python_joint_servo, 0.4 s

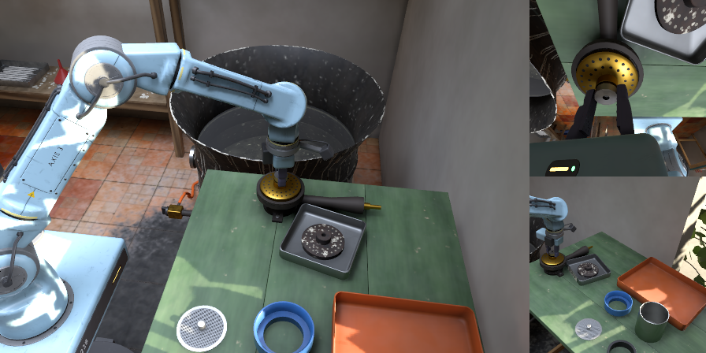R joints -41 36 -19 82 -9 75 165, 556 277 94, 0 -1 -100, 24 -97 1, 29. Torso joints 477. Camera 613 -446 759, -10 74 -67, 99 13 0
arm.servo_j([-0.721, 0.627, -0.338, 1.439, -0.159, 1.315, 2.879])
arm.gripper.move(0.029)
torso.move(0.477)

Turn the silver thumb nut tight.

arm.servo_j([-0.793, 0.640, -0.455, 1.445, -0.085, 1.331, 2.935])
arm.gripper.move(0.000)
